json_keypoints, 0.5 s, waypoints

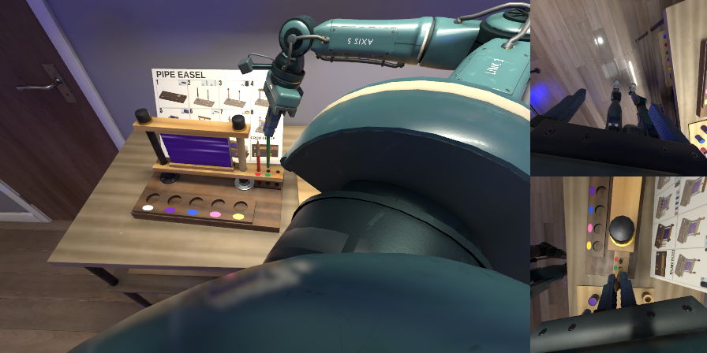R 329 -458 241, 18 19 -96, 72 -70 0, 8. L 376 180 337, 0 0 -100, 0 -100 0, 110. Base. Head -56 48. Camera 73 -65 593, 37 -55 -74, -83 -56 0
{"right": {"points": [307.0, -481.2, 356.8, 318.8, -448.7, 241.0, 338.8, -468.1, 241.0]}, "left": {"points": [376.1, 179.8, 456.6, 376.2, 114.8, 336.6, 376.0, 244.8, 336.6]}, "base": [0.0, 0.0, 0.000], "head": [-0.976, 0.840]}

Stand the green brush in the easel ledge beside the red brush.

{"right": {"points": [305.2, -479.9, 349.2, 319.8, -450.2, 233.4, 334.2, -464.1, 233.4]}, "left": {"points": [376.1, 179.9, 456.4, 376.2, 114.9, 336.4, 376.0, 244.8, 336.3]}, "base": [0.1, 0.0, 0.000]}
